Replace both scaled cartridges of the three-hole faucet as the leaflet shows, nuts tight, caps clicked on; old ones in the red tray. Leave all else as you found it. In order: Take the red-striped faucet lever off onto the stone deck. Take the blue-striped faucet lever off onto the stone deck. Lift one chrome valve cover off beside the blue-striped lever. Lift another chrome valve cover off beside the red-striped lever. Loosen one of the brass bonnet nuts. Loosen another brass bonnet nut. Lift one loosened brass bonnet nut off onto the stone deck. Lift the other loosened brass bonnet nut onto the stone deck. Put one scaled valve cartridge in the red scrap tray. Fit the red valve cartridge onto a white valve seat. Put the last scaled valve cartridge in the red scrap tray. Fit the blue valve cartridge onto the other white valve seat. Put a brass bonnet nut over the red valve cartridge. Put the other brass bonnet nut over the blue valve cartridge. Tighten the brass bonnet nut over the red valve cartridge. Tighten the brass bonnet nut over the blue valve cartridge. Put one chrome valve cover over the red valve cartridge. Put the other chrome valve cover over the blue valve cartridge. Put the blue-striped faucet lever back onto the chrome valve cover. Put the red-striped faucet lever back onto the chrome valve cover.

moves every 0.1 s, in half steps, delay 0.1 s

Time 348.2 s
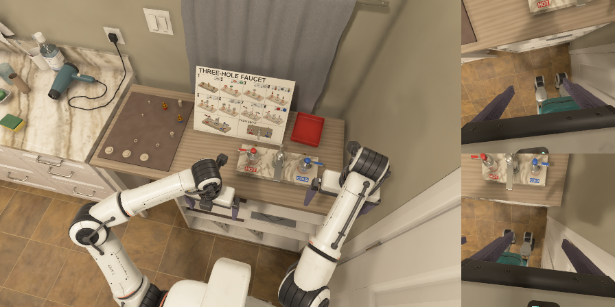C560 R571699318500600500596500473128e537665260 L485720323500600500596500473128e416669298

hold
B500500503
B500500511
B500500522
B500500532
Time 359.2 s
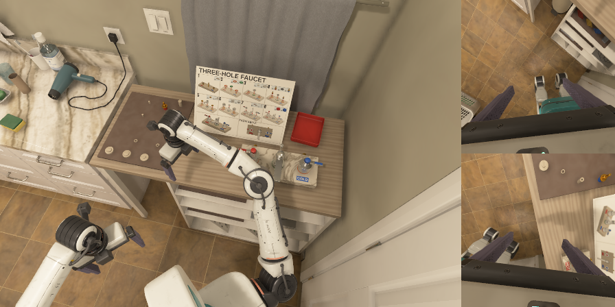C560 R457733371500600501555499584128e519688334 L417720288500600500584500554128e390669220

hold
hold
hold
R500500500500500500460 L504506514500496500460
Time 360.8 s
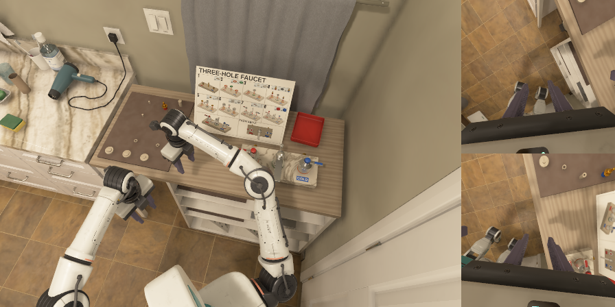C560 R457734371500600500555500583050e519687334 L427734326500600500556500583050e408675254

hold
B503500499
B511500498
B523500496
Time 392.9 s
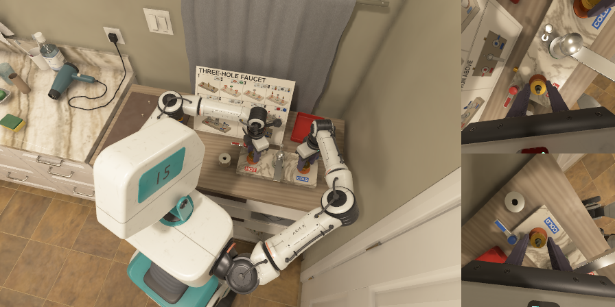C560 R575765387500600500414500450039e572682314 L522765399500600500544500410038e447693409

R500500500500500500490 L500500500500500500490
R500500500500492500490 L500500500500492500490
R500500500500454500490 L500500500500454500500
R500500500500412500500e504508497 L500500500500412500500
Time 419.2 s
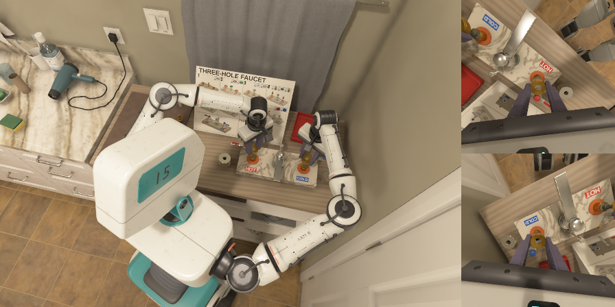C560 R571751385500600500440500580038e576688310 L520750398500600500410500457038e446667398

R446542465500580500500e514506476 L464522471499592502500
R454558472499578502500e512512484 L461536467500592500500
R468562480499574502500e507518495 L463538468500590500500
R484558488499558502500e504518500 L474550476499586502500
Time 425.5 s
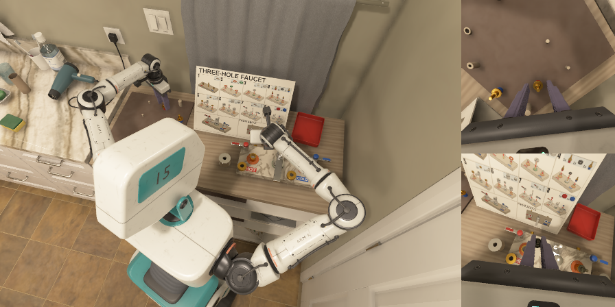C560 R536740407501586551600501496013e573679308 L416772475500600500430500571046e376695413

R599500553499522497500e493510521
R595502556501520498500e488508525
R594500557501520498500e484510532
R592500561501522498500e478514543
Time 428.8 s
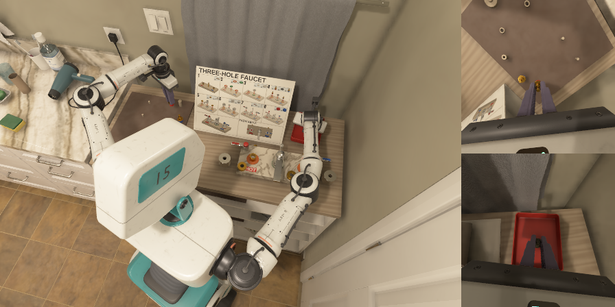C560 R587771442522585547590500457013e556706337 L433755463499600501430499571014e378687412

L585500438
L584500440
L586500441
L586500441e550484510
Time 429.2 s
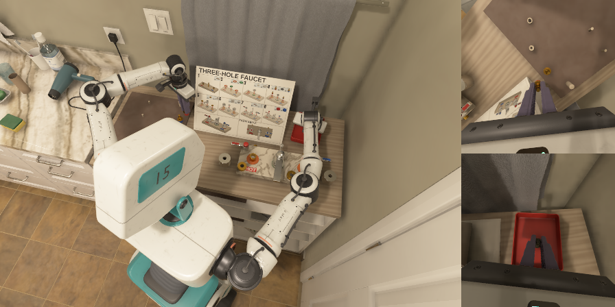C560 R587771442523585547590500457013e556706337 L451755449500600501430499571014e387684414

L584498440e555480508
L583498441e559482505
L584500440e564484504
L584500440
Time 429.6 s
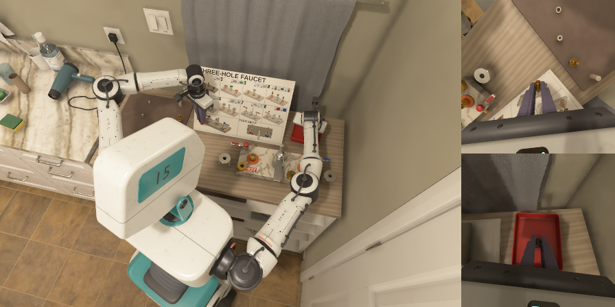C560 R587771442523585547590500457013e556706337 L470755436500600500430499571014e400680416

L586500441
L585498442
L583498441
L584500440
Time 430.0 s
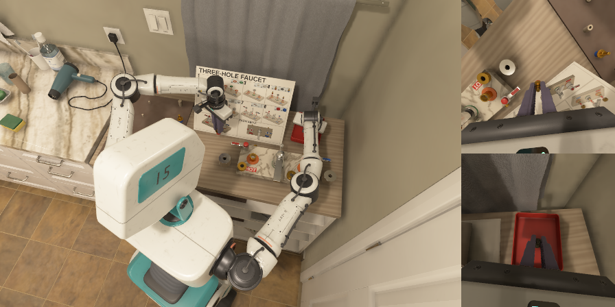C560 R587771442523585547590500457013e556706337 L489754423499600500430499571014e417678415

L584500440
L586498441e581492474
L583500441
L582500443
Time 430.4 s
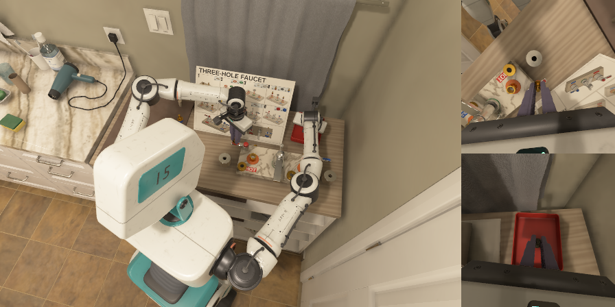C560 R587771442523585547590500457013e556706337 L508754409499600500430500571014e436677409

L570500450
L550498464
L529498482
L511500492
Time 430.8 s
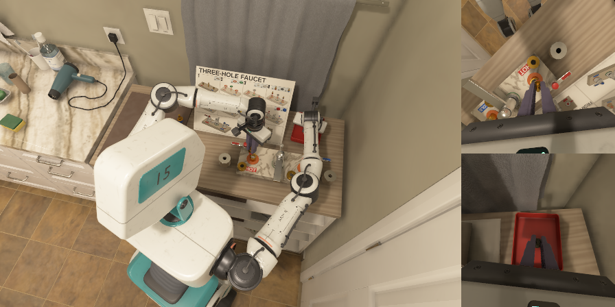C560 R587771442522585547590500457013e556706337 L521754399500600500430500571014e447678404

hold
hold
hold
hold
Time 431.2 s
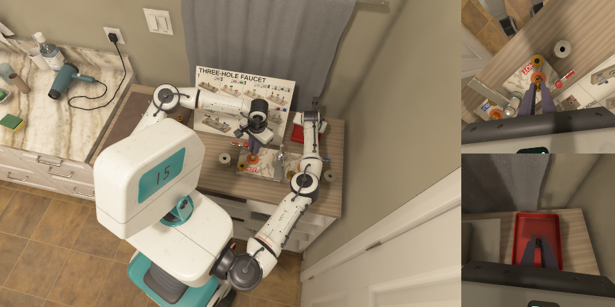C560 R587771442523585547590500457013e556706337 L522754399500600500430500571014e447679404

hold
L501500503
hold
hold
hold
R500502500500500500527
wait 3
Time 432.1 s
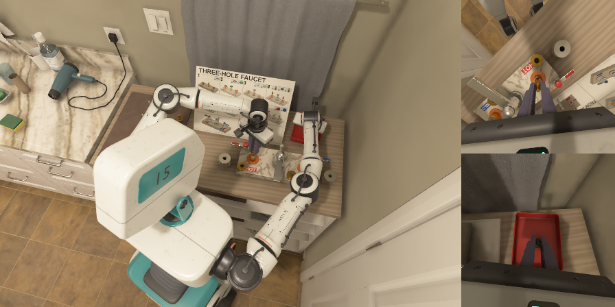C560 R587771442523585547590500457013e556706337 L522754399500600500430500571014e447679404

hold
hold
hold
hold
R500492500 L499504502
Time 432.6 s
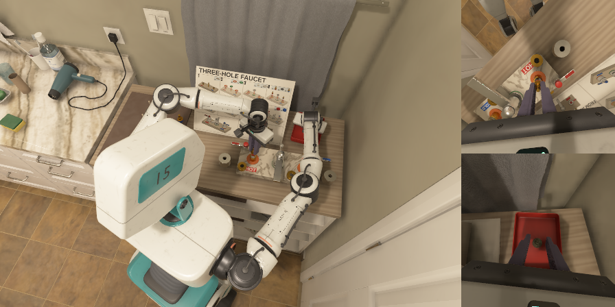C560 R587772442523585547590500457040e556706337 L522754399500600500430500571014e447679404

R500478500502502501500 L498510499
R499458497501506503500 L498516499
R499434490500510504500 L500520500
R493428471499514506500 L500522500
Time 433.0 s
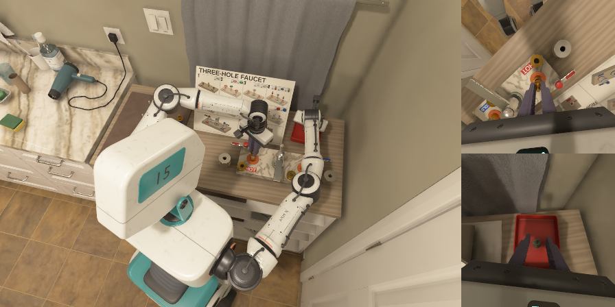C560 R587765441523585547589501454040e557701336 L522757399500600500430500571014e447680404

R485448437496520507500e547440449 L498522499
R482470410493526508500e552438435 L500522500
R481480400492530507500e544446433 L500520500
R479482399492530507500e534454439 L500514500
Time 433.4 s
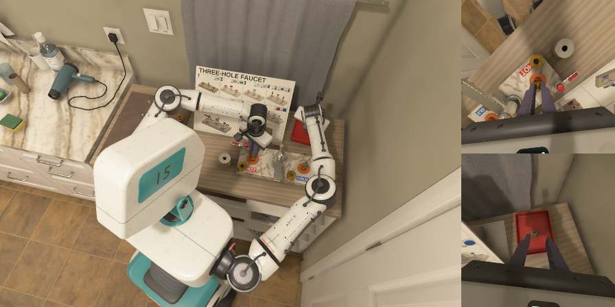C560 R584754426526588540580504440040e568688322 L522762399500600500430500571014e448682405

R479484399492528507500 L500506500
R479484399490528506500
R481484400490530506500
R480496404491528504500e514474455
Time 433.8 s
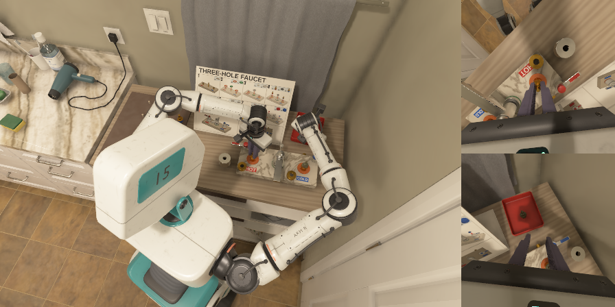C560 R580750404531590529564503424040e573681309 L522763399500600500430500571014e448682405

R483518415492524502500e512484463
R489538439495518502500e510500478
R494552469496510503500
R498550492
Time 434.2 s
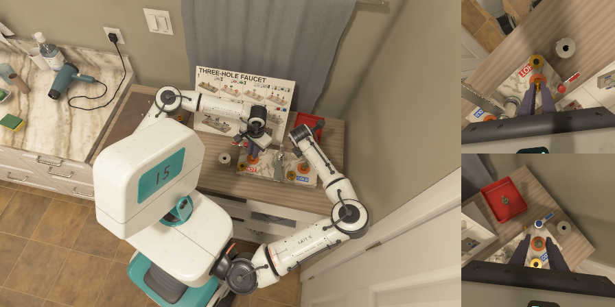C560 R576754388534592521551501414040e576680304 L522763399500600500430500571014e448682405

R500538500
R499522502
R500510500
hold
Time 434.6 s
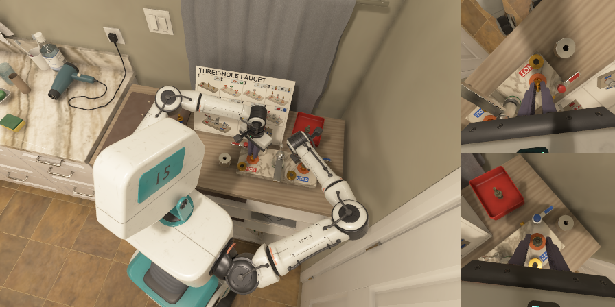C560 R576762388533592520551501414040e576683305 L522763399500600500430500571014e448682405

hold
R500500500500500500460 L500504500500502500526
hold
hold
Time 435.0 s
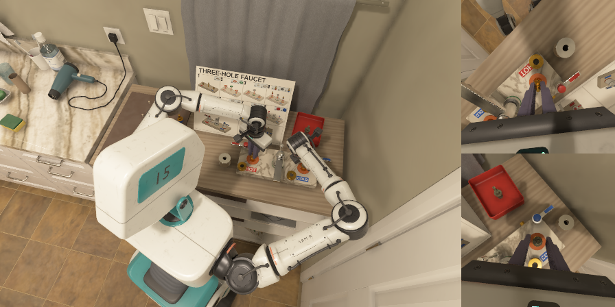C560 R576762388533592520551501414040e576683305 L522763399500600500430500572014e448682405

hold
hold
hold
R500498500 L500496500
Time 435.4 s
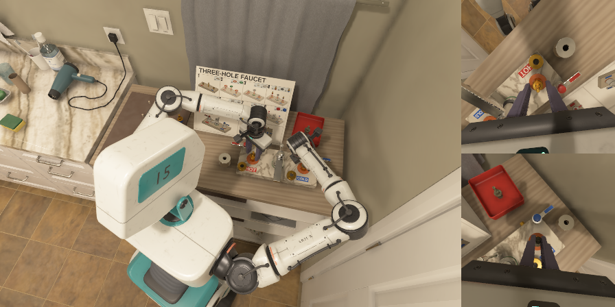C560 R576762388533592520551501414014e576683305 L522763399500600500430500572040e448682405

R500486500 L500484500
R501470503 L500468500500498500500
R501452514498494499500 L495444502498496499500
R503440531498488499500 L484426505498494499500
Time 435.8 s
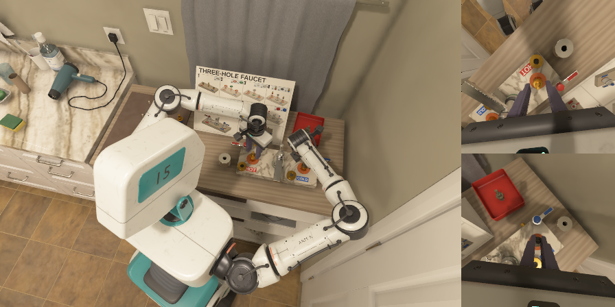C560 R577755389533592520552500415014e576681305 L521756399500600500429500571040e446679405

R504460562499476502500e481492533 L454446516495482497500
R507492586499466502500e479510550 L424482526489470496500
R508510601500462500500e476526560 L408506533485464494500
R510512602501460498500e472532562 L408510533485462494500
